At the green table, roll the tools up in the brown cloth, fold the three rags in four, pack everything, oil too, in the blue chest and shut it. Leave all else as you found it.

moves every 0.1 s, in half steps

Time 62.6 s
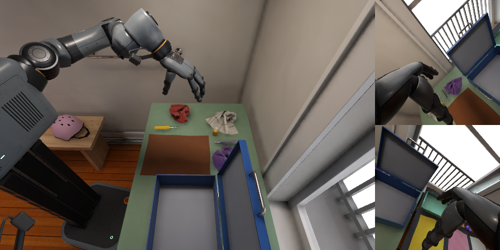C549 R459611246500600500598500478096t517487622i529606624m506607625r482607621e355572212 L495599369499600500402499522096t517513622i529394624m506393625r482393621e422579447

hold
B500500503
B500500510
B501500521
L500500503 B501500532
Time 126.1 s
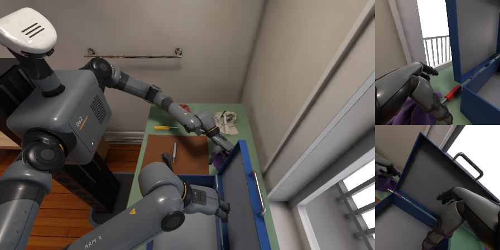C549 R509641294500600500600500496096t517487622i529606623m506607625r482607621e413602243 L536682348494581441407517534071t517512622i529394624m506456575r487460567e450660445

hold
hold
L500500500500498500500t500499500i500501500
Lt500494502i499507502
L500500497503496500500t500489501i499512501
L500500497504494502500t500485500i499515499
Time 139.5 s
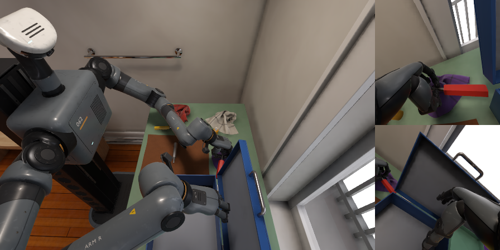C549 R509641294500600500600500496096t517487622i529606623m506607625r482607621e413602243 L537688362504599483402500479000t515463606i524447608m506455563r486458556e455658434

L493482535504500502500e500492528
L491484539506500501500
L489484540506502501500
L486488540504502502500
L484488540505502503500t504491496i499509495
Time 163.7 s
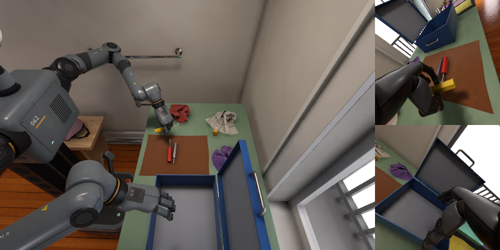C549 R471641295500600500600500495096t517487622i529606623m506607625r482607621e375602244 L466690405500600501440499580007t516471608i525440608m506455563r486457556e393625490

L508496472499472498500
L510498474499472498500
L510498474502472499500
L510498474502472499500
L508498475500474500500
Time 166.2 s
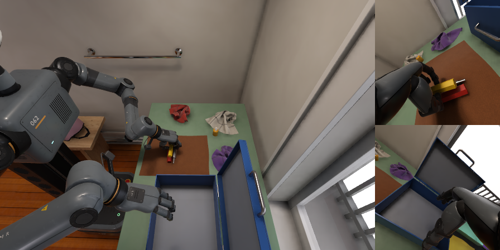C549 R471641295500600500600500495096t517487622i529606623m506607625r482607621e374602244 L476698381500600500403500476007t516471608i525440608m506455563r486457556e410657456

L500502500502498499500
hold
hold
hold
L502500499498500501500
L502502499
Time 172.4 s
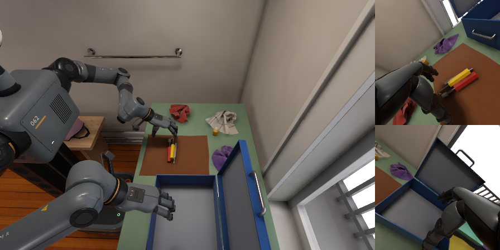C549 R471641295500600500600500495096t517487622i529606623m506607625r482607621e375602244 L468684393500600500400500495096t516512622i529395623m506401625r483405623e402651472

Li500499500r499488498
hold
Rt500502501i500498501m500498500r500498500 Lt500492502i499506502m500501500r500500499
R497500503t500507502i499493501m500492500r501492500 L498500501t500486502i499512502m500508500r501508499
R494502508t500511501i499489501m500488500r501488500 L497500503t500483501i499511501m500512500r501511500
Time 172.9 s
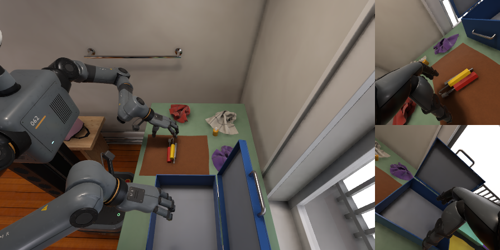C549 R471641296500600500600500495096t517490623i529603625m506604625r482603621e374602244 L467684393500600500400500495091t517506624i528400625m506396625r482397621e402651472

R489504515t500511501i499488500m500488500r501489500 L494500505500502500500t500488500i499510499m500511500r501511500
R484508521500498500500t500512500i499489500m500488500r501489500 L491500505498504501500t500490500i499509499m500512500r501512500
R477510529t500511500i499488500m500488500r501488500 L487500506498504501500t500488500i499510500m500512500r501511500
R473512536500498500500t500511500i499488500m500488500r501488500 L482500507500504500500t500485500i499512500m500512500r501512500
R469518541500496500500t500512500i499488500m500488500r501488500 L479502509500506500500i499512500m500512500r501512500
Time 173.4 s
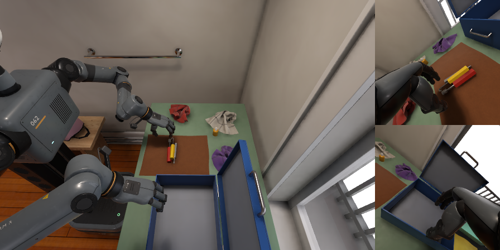C549 R466644302500600500600500497058t517508624i527583625m506584625r484584621e374602244 L465684394500600500400500498051t517485624i527418625m506416625r484416621e399650474

R466522547t500511500i499488500m500488500r501488500 L478504511500508500500t500492500i499512500m500512500r501512500
R466522549501496502500t500509500i500495500m500493500r501493500 L478502511500508500500t500499500i500505500m500507500r500505500
R467524554t500508500i500495500m500495500r500495500 L479504509500506500500t500498500i500504500m500506500r500505500
R469526554500496500500t500502500i500497500m500498500r500497500 L479504509500506500500t500500499m500501500
R471526553t501513497i499489498m500494499 L481506508500506500500t501494499i500505499m500502499r500503500
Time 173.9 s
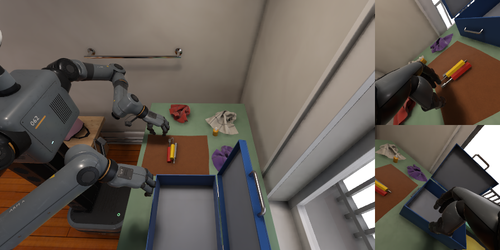C549 R457650315500600500600500500033t517522624i526571625m506572625r485572621e377605245 L459685397500600500400500505033t517478624i526429625m506429625r485428621e394649479

R473528551500496500500t500502500i500499500m500498500 L482506510500506500500t500500499i500501500m500501500
R475530552t500509498i500496499m500497499 L482506510t500496500i500502500m500502500
R478530555500496500500t499496501i500504501m500501500 L484506508500504500500t500501500i500499500m500501500
R479530559500496500500 L485506507500504500500t500498500i500501500
R477532560500496500500 L485508507500504500500t500502501i500499500
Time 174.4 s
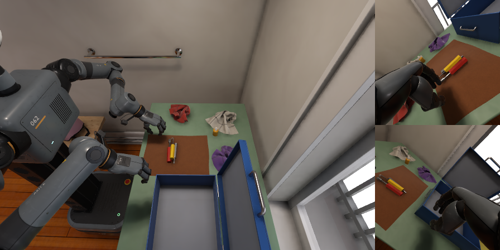C549 R450658330500600500600500503026t517526623i525568625m506569624r485571621e387614248 L454687399500600500400500509028t517475623i526431624m506430624r485430621e389647483

R477534560500496500500 L485508507500504500500
R479536559 L485508507
R482536557500498500500 L488508505500502500500e491488510
R485540554500496500500 L489508506500502500500e492488509
R488540549 L491510505
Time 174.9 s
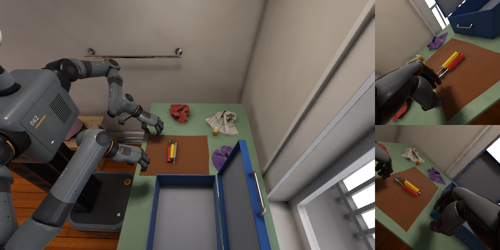C549 R445668345500600500600500506029t517524624i526569625m506570624r485571621e399625256 L451689401500600500401500511030t517477624i526430625m506430624r485430621e385645485

R492544540 L491512505498502501500
R496546532 L491512505
R499550527 L491516505500502500500
R501554523 L491518505
R502558522e501538520 L494520505
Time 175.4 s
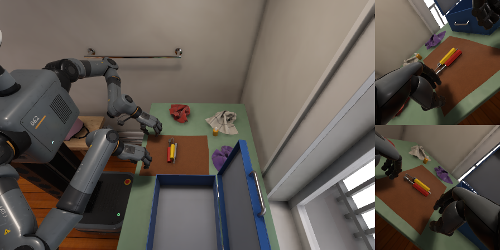C549 R444681354500600500600500507029t517524624i526569625m506570624r485571621e404634263 L448693402500600499401500513030t517477624i526430625m506430624r485430621e382645487

R501560520 L494520502500502500500
R502560514 L494520502
R500554510500500500500 L495520504
R501544507 L497516503
R504534505 L498512501
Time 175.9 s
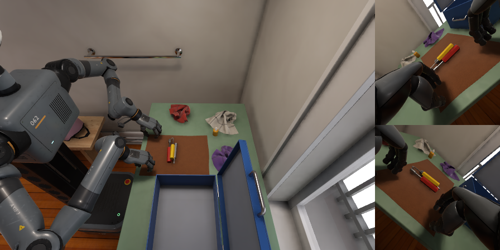C549 R445695358500600500600500507029t517524624i526569625m506570624r485571621e404642267 L447698403500600500401500514030t517477624i526430625m506430624r485430621e380645487

R503524503 L500508500
R502516499 L500504500
R500508500
hold
R500500500 L500500500
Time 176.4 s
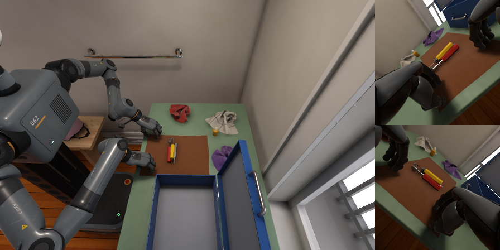C549 R445699358500600500600500507029t517524624i526569625m506570624r485571621e403643268 L447699403500600499401500514030t517477624i526430625m506430624r485430621e380646487

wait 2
R499502498 L500502500
R499504498 L500506500
R500506500 L500508500
R500508500 L500506500
R500508500 L500506500
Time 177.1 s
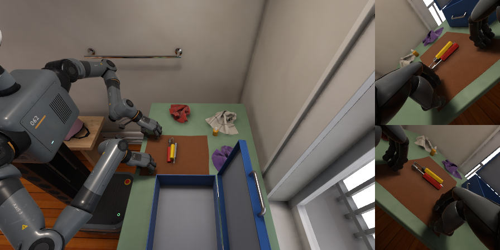C549 R445701358500600500600500507029t517524624i526569625m506570624r485571621e403643268 L447701403500600499401500514030t517477624i526430625m506430624r485430621e379646487

R500506500 L500506500
R500504500 L498506501
R500506500 L498506501
R500506500 L500506500
R500508500i500501500 L502508499
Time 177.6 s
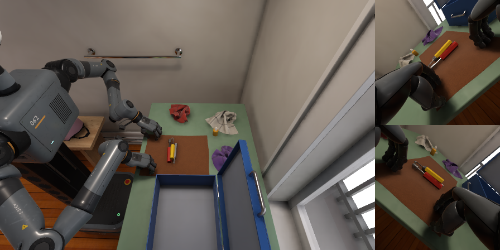C549 R445702358500600500600500507029t516524624i526569625m506570624r485571621e403644268 L447702403500600499401500514030t517477624i526430625m506430624r485430621e379647486

L502508499
L500508500
Ri500501500
Rt501499500
hold
R500506500
Rt501501500i500499500m500499500r500497500 L501508502t501496500i500502500m500502500r500503500
Rt500504500i500496500m500496500r500495500 Lt501494500i500504500m500505500r500505500
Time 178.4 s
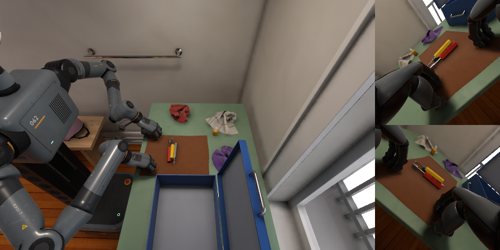C549 R445702358500600500600500507029t516524623i526570624m506569624r485569621e403644268 L447703403500600499401500514029t516477624i525431625m506431624r485431621e379647486

R503506500r500495500 L504508502i500504500r500506500
R506506501i500496500m500496500r500494500 L507506502t501493499i500505500m500505500r500506500
R507508499t500504500i500495500m500496500r500494500 L508506501t500493499i500505500m500505500r500506500
Rm500496500r501494500 Lt500494499i500505500m500505500r501506500
R504506499t501504500i500496500m500496500r501494500 L506506501t500495500i500505500m500505500r501506500
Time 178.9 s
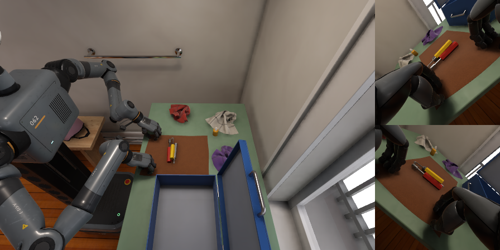C549 R446702358500600500600500507018t516528623i525564625m506562624r486560621e403644268 L448703403500600499401500514015t516471623i525439625m506439624r486441621e379647486

R506506498t501504500i500495500m500496500r501494500 L506506501i500505500m500505500r501506500
Rt501505500i500495500m500496500r501494500 L506506501t500495500i500505500m500505500r501506500
R506508498t500505500i500495500m500496500r501494500 L507506502t501493500i500505500m500505500r501506500
Rt500505500i499494500m500496500r501494499 L507506502t501493500i499505500m500505500r501506499
R504506499t500505500i499494500m500496500r500494499 L507506502t501493500i499506500m500505500r500505499
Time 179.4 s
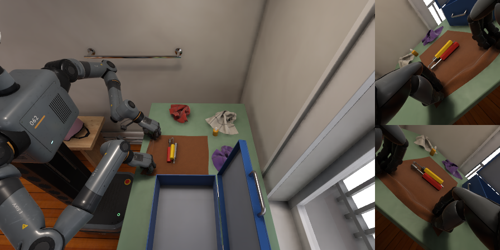C549 R447701358501600501600499507006t517534624i524557625m506556624r487550621e403643268 L449702403500600499401500514003t517466624i524446625m506447625r487450621e380647486

R504508499t500505500i499494500m500496500 L507508499t500492499i499506499m500505500
R503508497t500505500i499493499m500495500 Lt500491499i500506499m500505500
Rt500505500i499493499m500495500 L503506500t500491499
Rt500506500m500495500 Lt501493499i500502500m500501500
Rt500502499i500497499m500499500 L501508502t502484495i499508497m500505498
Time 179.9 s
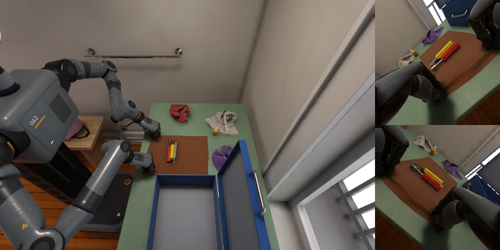C549 R448701358500600501600499507000t517538625i524551625m506550625r487547620e404643268 L450702403500600499401500514000t516463625i524449625m506451626r487452620e380648485

R502508499t501512496i499492497m500497498 Lt503475490i499514494m500508496
Rt502522491i499486494m500493496 Lt504468486i499518492m500510495
Rt504530487i499482492m500492496
R500506497m500492496
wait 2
R503502497498500501500 L501504502
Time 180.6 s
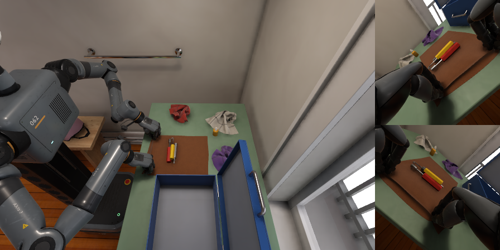C549 R448702358500600500600500507000t516539624i524550625m506549624r487547620e404643268 L450702403500600499401501514000t516462625i524450625m506452625r487452620e380648485

R503498497 L501500502501500504500
R506492498500500503500 L503492500
R506484498498500504500 L504484502501500504500
R507480499498500504500 L506480501501500504500
R507482499499498506500 L507482499501500504500
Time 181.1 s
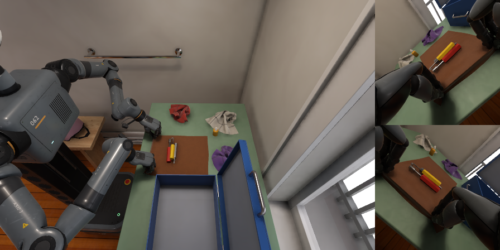C549 R449698358497600499600503507000t516539624i524550625m506549624r487547620e405642269 L451699403496600500401496514000t516462625i524449625m506452625r487452620e382647486

R510484500499498506500 L510484500501500504500
R513484500499500506500 L513484500501500504500
R513484500499500506500 L513484500502500506500
R513486500499500506500 L513486500502500506500
R510490500 L511490501501500504500
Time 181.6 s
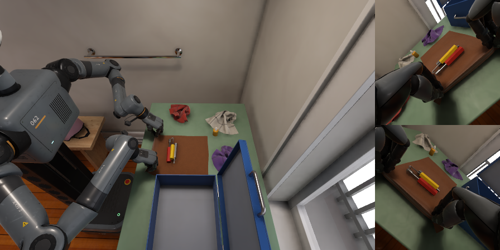C549 R452694358492600499599508507000t516539624i524550625m506549624r487547620e407639269 L454695403492600501401492514000t516462625i524449625m506452625r487452620e387645484

R509494498500500503500 L508494501
R504496499 L506496501
hold
hold
hold
R503498500 L503498500500500503500
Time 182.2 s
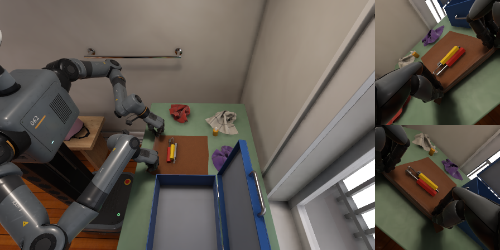C549 R453694357491600499599509507000t516539624i524550625m506549624r487547620e408639270 L455695403491600501401491514000t516462625i524449625m506452625r487452620e388645484

R507494499500500503500 L506492501
R513486500499500506500 L512486498501500504500
R516482500501500507500 L517482499501500507500
R521478501502500509500 L523478499502500509500
R528476500500502510500 L527474498502500512500
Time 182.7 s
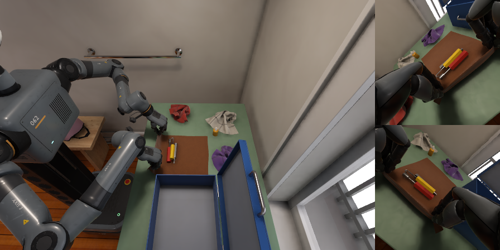C549 R457689358485599499599515507000t516539624i524550625m506550624r487547620e410637271 L459690402485599502402485514000t516461625i524449625m506451626r487452620e393644483

R531478500499500511500 L529476497500500513500
R531482500499500514500 L532484497502500514500
R531488500499500514500 L533488499503500513500
R534490500499500514500 L534490497503500513500
R533494499500500516500 L534492497502500514500
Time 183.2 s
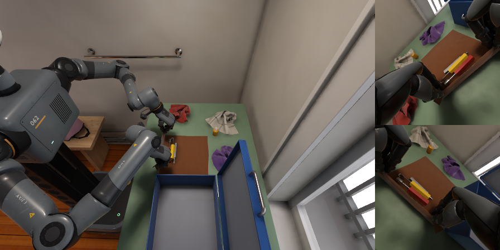C549 R466685358472596498596528507000t516540624i524550625m506550625r487547620e415634276 L467686402472596504405472513000t516461625i524449625m506451626r487452620e402642478

R533494499500500516500e515502524 L534494497502500514500
R533498499499500514500 L533496499503500516500
R533498499499500514500 L533498499503500516500
R533502499499500514500 L531502500502498514500
R531506500500500516500 L531506500502500514500
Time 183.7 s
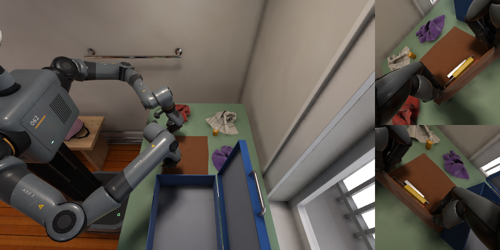C549 R474685357459591497591541506000t516540624i524550625m506550625r487547620e420634283 L475686402458591505410458512000t516461625i524449625m506451626r487452620e411641470

R528510500499500514500 L531508500502500514500
R530512499499500514500 L530510499502500514500
R528514500499500514500 L527514498503500513500
R526516500500500513500 L526516500503500513500
R520516499499500511500 L521516501502500512500
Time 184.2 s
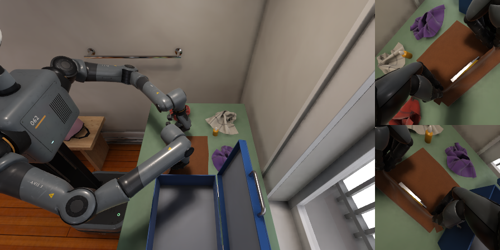C549 R481688357447585497584553506000t516540624i524550625m506550625r487547620e424633292 L483689401446584507417446512000t516461625i524449625m506451626r487452620e419640462

R514516498499500508500 L514514498502500509500
R508512501499500506500 L510512500501500504500
R506508501500500503500 L507506499500500503500
L503504500
R500502500500500500500
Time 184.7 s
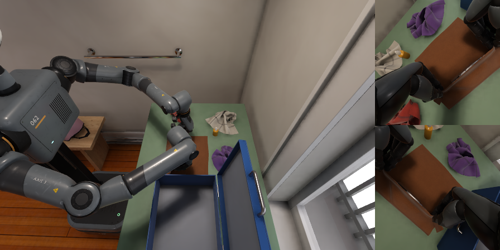C549 R483691357443582496582557506000t516540624i524550625m506550625r487547620e425633297 L485692401443582508419442512000t516461625i524449625m506451626r487452620e421640458

R499500498
hold
hold
hold
R503504500 L501502502
R504508499 L503506500
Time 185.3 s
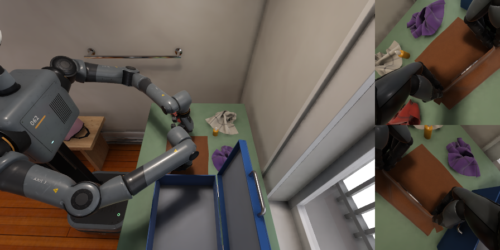C549 R484691357443582496582557506000t516540624i524550625m506550625r487547620e425633297 L485692401443582508419443512000t516461625i524449625m506451626r487452620e421640458

R506510501500500503500 L506510501
R506512501 L507512499
R507514502 L507514499
R507514499 L507514499500498500500
R506512501 L507512499
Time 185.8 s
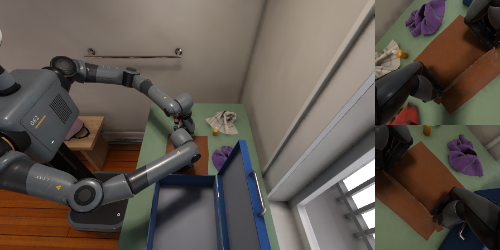C549 R485695357442581496581558505000t516540624i524550625m506550625r487547620e426634299 L487696401443582507419442511000t516461625i524449625m506451626r487452620e422641456

R503508500 L504508499
R503504500
L500500500
hold
hold
Rt504523490i499486494m500494497r500502501 Lt504474488i499515493m500507495r500498501
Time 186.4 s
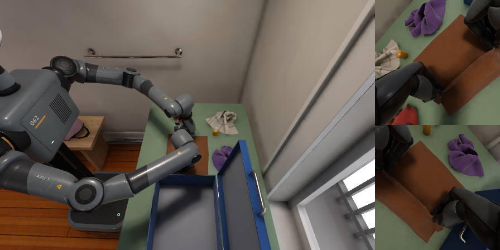C549 R486696357442582496581558506000t516540624i524550625m506550625r487547621e426634300 L487696401443582507419442511000t516461625i524449625m506451626r487452621e422641455

Rt502508496i500502500m500504499r499509501 Lt502490495i500502498m500495498r499490501
Rt501490500i501514501m500517501r498521502 Lt501509499i501486501m500483499r499483501
Rt501483500i502518500m500515500r499516500 Lt501516500i502482501m500479501r498479501
Rt501481501i502520500m500515500r499508499 Lt501520500i502481499m500484500r499488500
Rt500490500i501509499m500507499r499506499 Lt500511501i501492499m500493500r499494499
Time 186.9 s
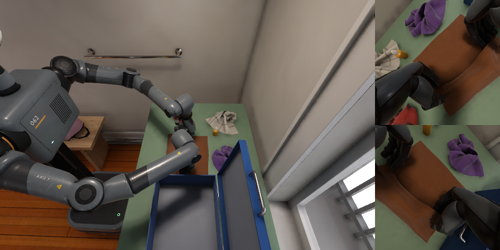C549 R486696357442582496581558506029t517524623i526571625m506569625r486565621e426634300 L487696401443582507419442511029t517476623i526430625m506430625r485431622e422641455

Rt500497500i500502499 Lt500503500m500499499
Li500501500
hold
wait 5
R503492500500500497500 L503492500500500497500
R507482499501500494500 L508482501501500494500
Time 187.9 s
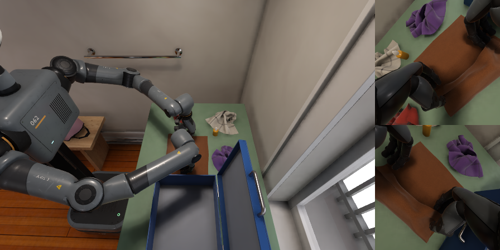C549 R486694357443582496582557506030t517523623i526570624m506570624r485570621e426634300 L488695401444583508418444511030t517476624i526430625m506430624r485430621e422641455

R513468500501498489500 L514468498498502488500
R518462500502498483500 L520460499497502484500e502482514
R522468498502500480500 L523468499497500481500
R523480499502500480500 L523482499497500481500
R524490498500500482500 L523492499497500481500
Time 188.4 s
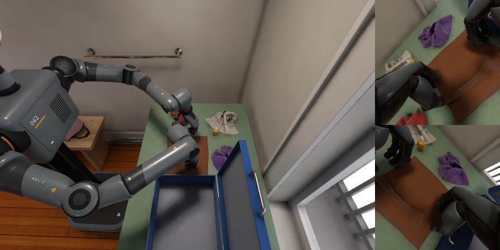C549 R492687357457590497590543507030t517523623i526570624m506570624r485570621e426631296 L494688401457590506411457513030t517476624i526430625m506430624r485430621e422638458

R524494498500500482500 L526492500497500481500
R524496498502500480500 L524494501497500481500
R523496499502500480500e494508489 L523496499497500481500
R523498499502500480500 L523498499497500481500
R523498499502500483500 L523500499497500481500
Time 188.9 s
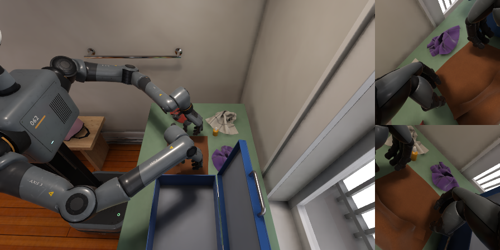C549 R499687356474596498596526508030t517523623i526570624m506570624r485570621e425631293 L501687401474596504405473513030t517476624i526430625m506430624r485430621e420639460

R517498499501502486500 L516500500498500486500
R510498500500500490500 L510498500498500491500
R504500499501500494500 L504498499499500496500
hold
hold
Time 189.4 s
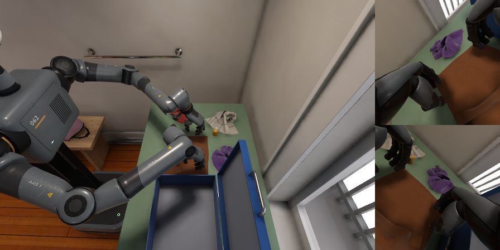C549 R502686356480598499598520507030t517523623i526570624m506570624r485570621e424631292 L503687400479598503403479514030t517476624i526430625m506430624r485430621e419640461

hold
R506500501500500497500t500501500i500499500m500499500r500497500 L506500501499500496500t500499500i500501500m500501500r500503500
R514500498501500494500t501507499i500497500 L514500498499500493500t500493499i500504499
R524504498500500487500t500502500i500499500 L523504496500500487500t500498500i500502500m500502500r500502500
R532508497502500483500t500504500i500498500r500499500 L529508494499500483500t500496499i500502500m500501500r500501500
R533514499502500483500t501512497i499493498m500496499 L530512493496500483500t501488497i499507499m500504499
